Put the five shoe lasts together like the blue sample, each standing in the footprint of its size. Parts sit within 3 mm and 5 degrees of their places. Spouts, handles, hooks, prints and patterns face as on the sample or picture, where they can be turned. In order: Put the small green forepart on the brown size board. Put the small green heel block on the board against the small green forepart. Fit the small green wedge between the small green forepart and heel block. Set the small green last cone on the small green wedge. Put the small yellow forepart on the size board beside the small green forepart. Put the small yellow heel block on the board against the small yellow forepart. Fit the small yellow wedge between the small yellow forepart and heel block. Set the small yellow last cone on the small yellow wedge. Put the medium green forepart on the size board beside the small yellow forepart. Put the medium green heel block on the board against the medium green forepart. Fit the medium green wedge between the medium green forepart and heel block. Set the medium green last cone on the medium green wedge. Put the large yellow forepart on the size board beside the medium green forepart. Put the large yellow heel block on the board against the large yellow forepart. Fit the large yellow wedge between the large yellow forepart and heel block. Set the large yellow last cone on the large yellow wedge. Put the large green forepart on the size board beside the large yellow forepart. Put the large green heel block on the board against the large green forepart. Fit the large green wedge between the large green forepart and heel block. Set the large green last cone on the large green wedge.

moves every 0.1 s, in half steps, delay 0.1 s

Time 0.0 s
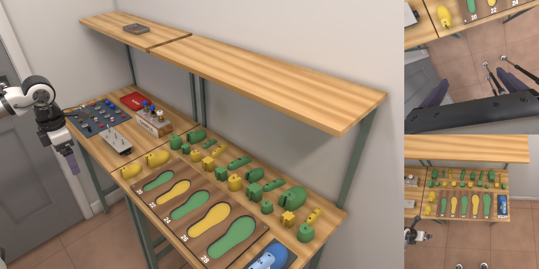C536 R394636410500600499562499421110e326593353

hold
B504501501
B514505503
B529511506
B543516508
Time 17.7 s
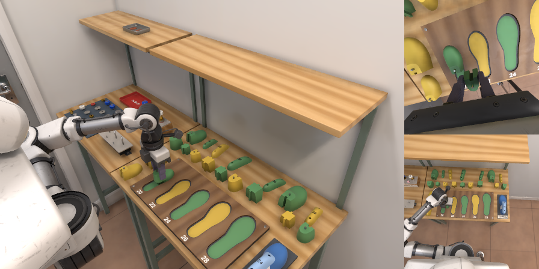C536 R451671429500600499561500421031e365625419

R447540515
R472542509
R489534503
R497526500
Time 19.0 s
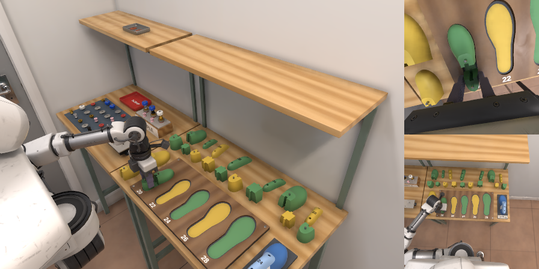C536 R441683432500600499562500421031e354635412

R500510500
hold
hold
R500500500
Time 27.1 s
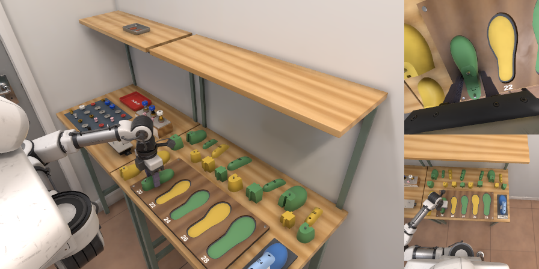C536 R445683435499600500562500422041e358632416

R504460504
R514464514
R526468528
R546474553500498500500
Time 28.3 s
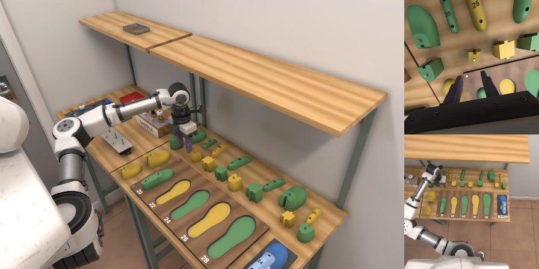C536 R477674471499600499565499424041e399628435

R583520593503496500500e619512517
R572520581e612514510
R558522567501498499500e596514504
R536520543
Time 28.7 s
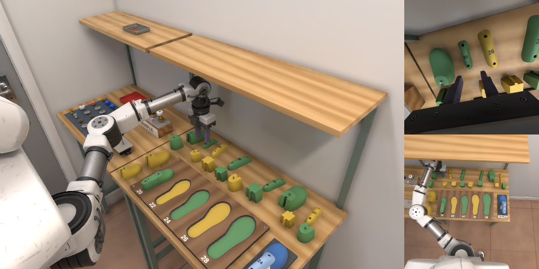C536 R491677487499600499566500425041e417630438

R519516524
R506508511
hold
hold
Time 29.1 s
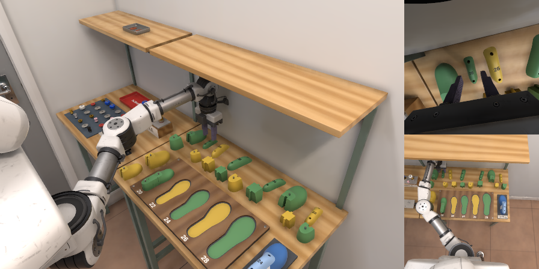C536 R496681493500600499567500425041e427631438

hold
R500522500500500500496
R500542500
R500548500
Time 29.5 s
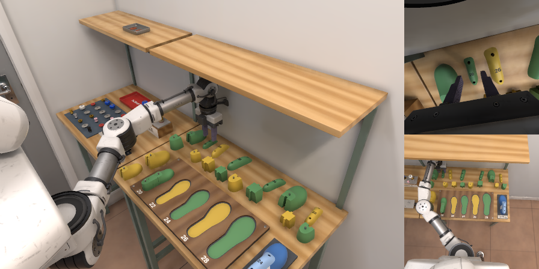C536 R496685493500600499567500425038e426634438

R499536499501498501496
R499522499
R500512500500500500496
R500506500
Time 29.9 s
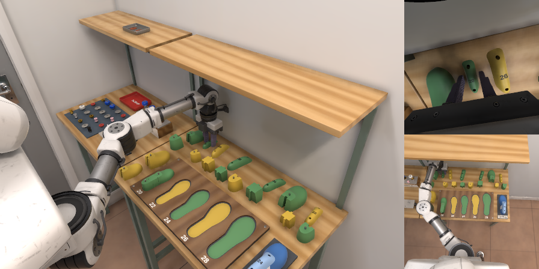C536 R496690493499600500567501426030e425636438

R500502500500500500496
hold
R499500501500500500496
hold
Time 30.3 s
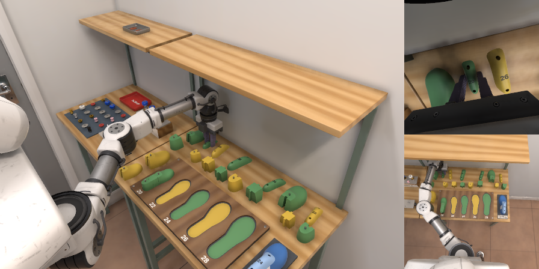C536 R496690493499600500567500426025e425637438

R500500500
hold
R500500500500500500496
R500500500
R500498500
R500490500
R497478497
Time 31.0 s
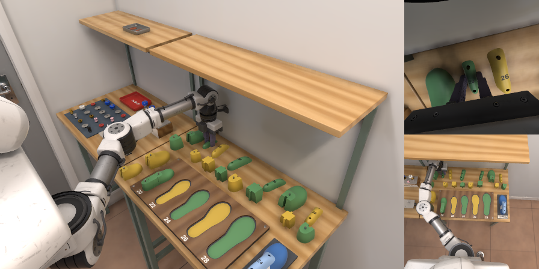C536 R496690493499600499567500426024e425636438

R488456486e480470498
R474438469
R452430446500502500500
R435438426
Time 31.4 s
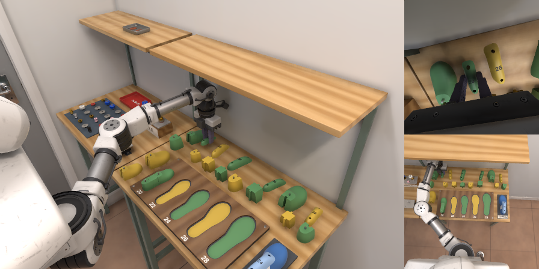C536 R493680489499600500567500426024e417630438

R422452414500504500500e385470484
R416464408e386474477
R415478404497504500500e389484471
R413492403496504502500e393496467
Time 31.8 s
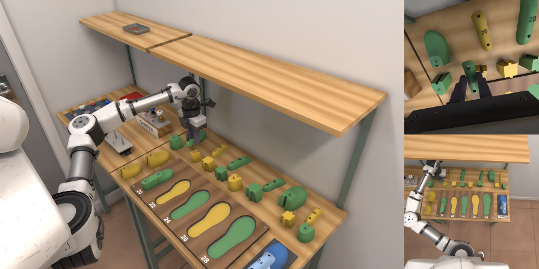C536 R477671471500600501565501424024e393625433

R413500403497504500500e396500461
R413506403497504500500e399506455
R415512404e401510450
R417516407499504501500e407514447
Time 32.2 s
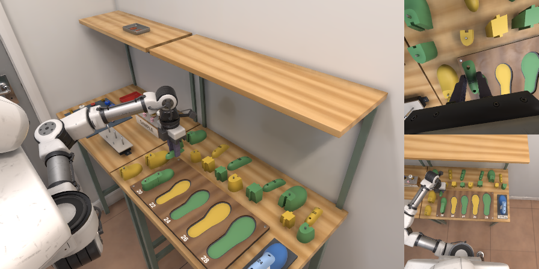C536 R460671452500600500563500422024e372626424

R426516418e420514448
R439516433e435516455
R461514457497502500496e460514470
R480512478e480508483
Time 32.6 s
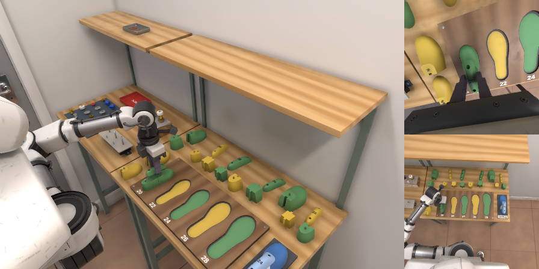C536 R447674437499600501562501421023e361628417

R493508490
hold
R500500500
hold
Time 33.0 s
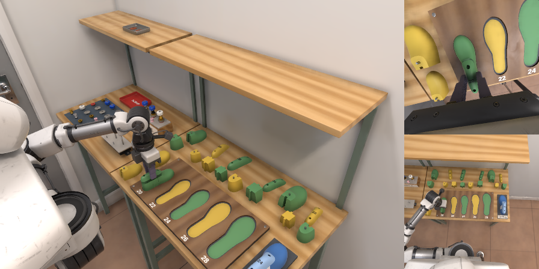C536 R444675434499600500561500421023e358629414

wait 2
R500504500500498500490
R501506501
R501510501
R501510501
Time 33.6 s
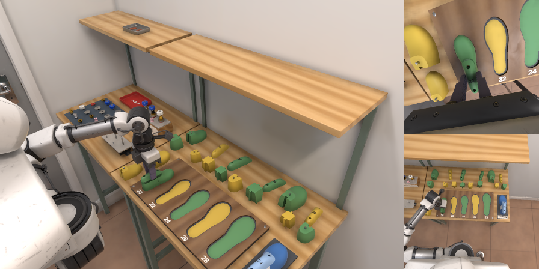C536 R444676434499600499562500421023e358630415

R501510501
R501512501
R503518503
R503522503
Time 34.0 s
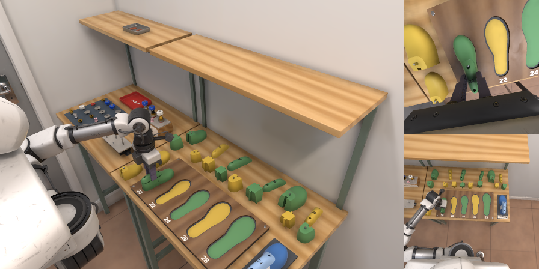C536 R444678434499600499562500421023e358631415

R501526501
R501532501
R501534501
hold
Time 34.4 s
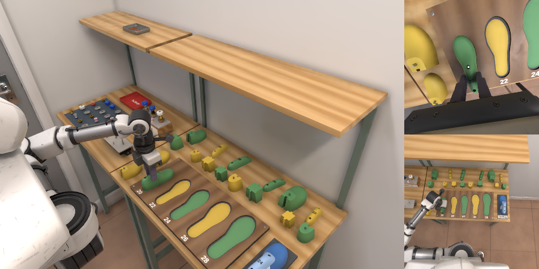C536 R445678435500600500562500421022e358631415

R500528500
R499520499
R497514497
R499508499500500500511
R499506499
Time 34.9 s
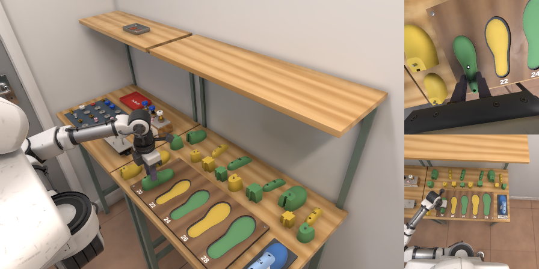C536 R445678435500600500562500421022e358631415

R499504499
hold
hold
hold
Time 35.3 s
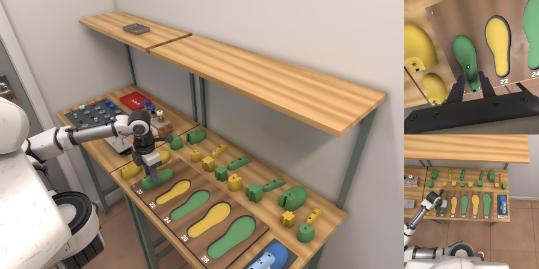C536 R444679434500600500562500421033e358632415

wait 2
R500486500
R500470500500500500533e503476497
R496462504500498500500e501476496
R487464510e494484492
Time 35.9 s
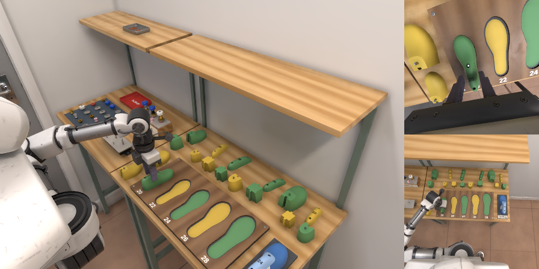C536 R444675434500600500562500422033e358628414

R469478526500496500500e483496483
R451490542500494500500
R431504558500490500500e465510467
R421514565500490500500e462488456
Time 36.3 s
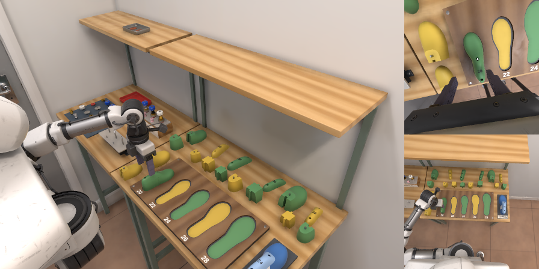C536 R437671441500600500565500424066e353629410

R424522562500490500500e469484460
R436526552500492500500e477500472
R458528535500494500500
R479524519
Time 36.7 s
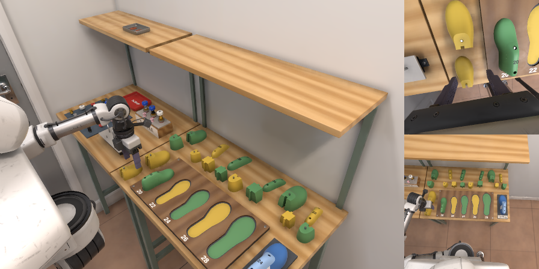C536 R423676452500600499570499428066e348629404

R492516506
R499506501
hold
hold
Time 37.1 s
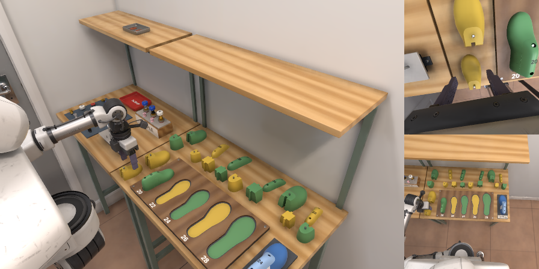C536 R421678454500600499570499429066e347630403

hold
R500522500500500500493
R500544500
R500548500500498500500
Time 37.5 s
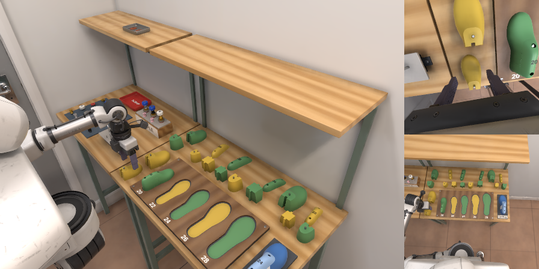C536 R421681454500600499570499429066e347632404

R499536501501498501500
R500522500
R500512500500500500493e499500499
R500506500
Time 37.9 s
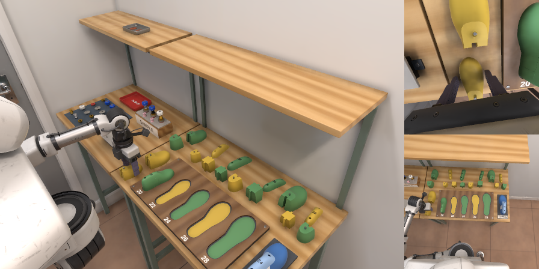C536 R421688454500600500571500429053e347635404

R500502500500500500493
hold
hold
hold
R500500500
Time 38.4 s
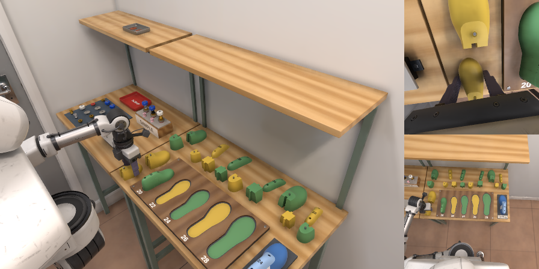C536 R421688454500600500571500429052e347634404

R500492500
R501478499
R506454497
R515432493
R538422481e524450515
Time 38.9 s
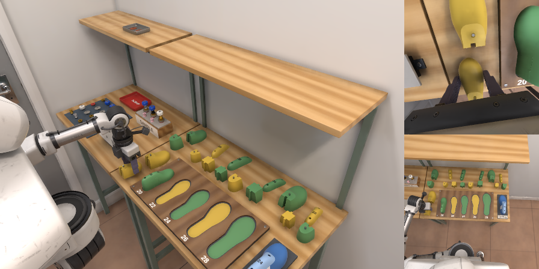C536 R422682453500600500571500429052e348631404

R564424468e536446526
R591438454e549452539
R608456445e562458548
R618480441500498500500e572466555
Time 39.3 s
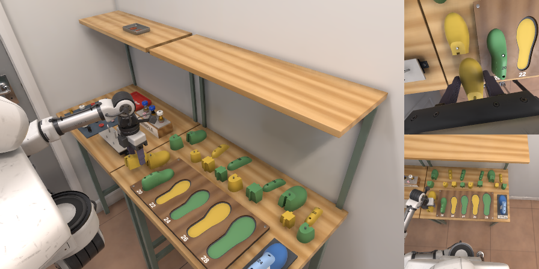C536 R436668446499600500571501429052e357621411

R618502441e579474556
R613526442e580486555
R602546448499500499500e579498551
R580562460e565512542
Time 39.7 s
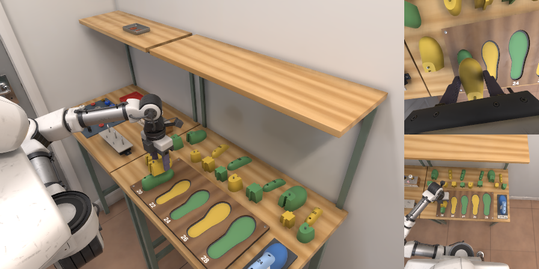C536 R460669435499600500571501430052e374617422

R553570473e545522532
R527556487e523522519
R510536496e507518510
R501514499e500508503
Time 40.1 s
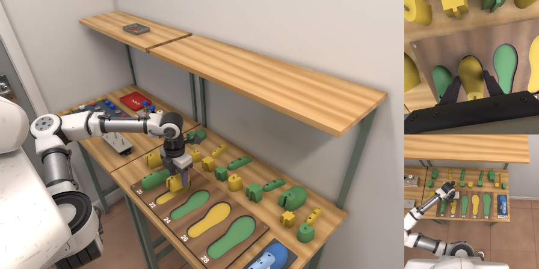C536 R469681430499600500571501430052e380620427

Re500502500
R500500500
hold
hold
R499504501
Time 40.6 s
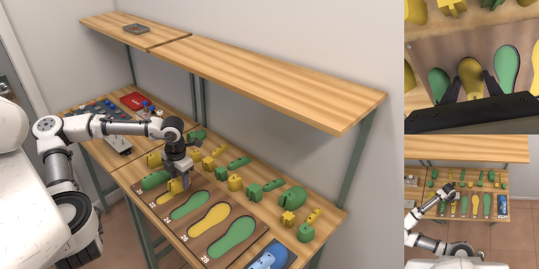C536 R469683430499600500571501430052e380621427

R499508501
R497512500
R500514500500498500511
R500512500
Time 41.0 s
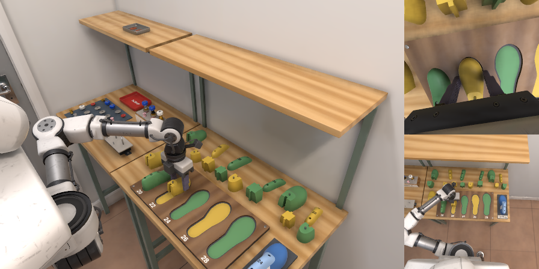C536 R469685430499600500572500430052e380622427

R500510500
hold
hold
hold
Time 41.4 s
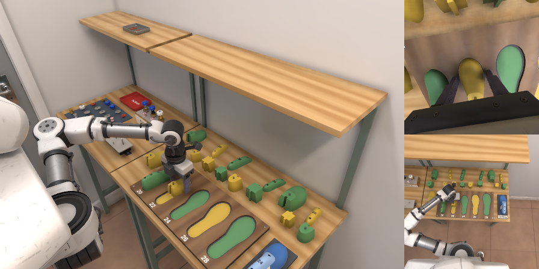C536 R469686430499600500572500431063e380623428

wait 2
R500484500
R500468500
R501456501e500478494
R502456504500502500493e501476493
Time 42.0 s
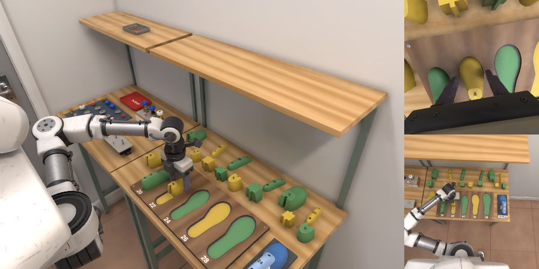C536 R469681430499600500572500431063e380620427

R506460514500504500500
R511470529500508500500
R520478555500512500500
R526488574500518500494
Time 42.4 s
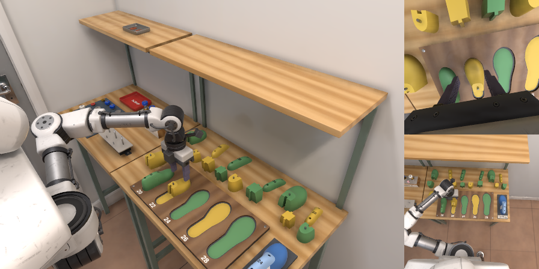C536 R471674436499600500568500427056e382619427

R530496590500522500500e539512520
R532500594500522500500e541512520
R533504595500522500500e549514522
R532508594501522499500e551518522
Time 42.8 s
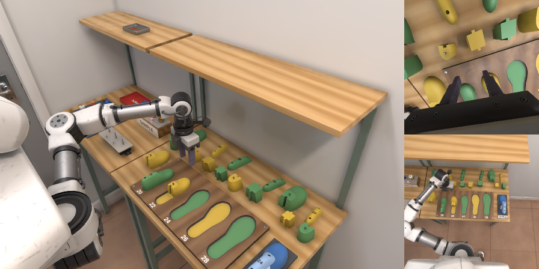C536 R477674454499600499556499417050e391621432

R529510583501520499500e547516517
R523510569503516500500
R515508545503510500500
R508508524501506501500
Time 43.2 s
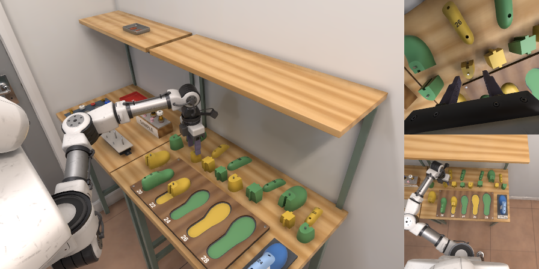C536 R482676468499600499546500411050e399624435

R503504508
hold
R500500500501500499500
hold
